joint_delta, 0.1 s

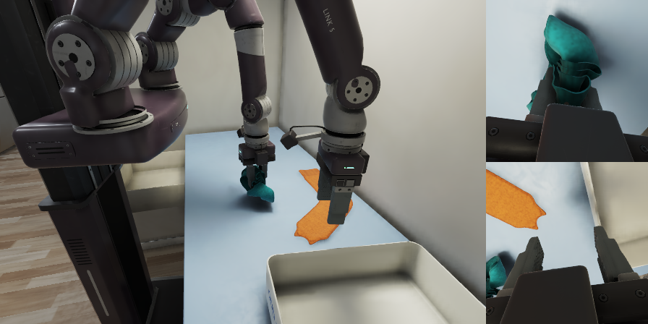R joints 10 35 26 93 0 27 -4, 453 -261 955, 0 0 -100, -12 -99 0, 64. L joints -36 46 24 102 -1 7 -41, 344 -14 868, 1 0 -100, -98 -21 -1, 26. Torso joints 804. Base. Camera 257 -622 1236, 7 90 -44, 100 -8 -2

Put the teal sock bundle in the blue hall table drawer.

R500501500499500500500500 L500497500502494502506497 B500500500
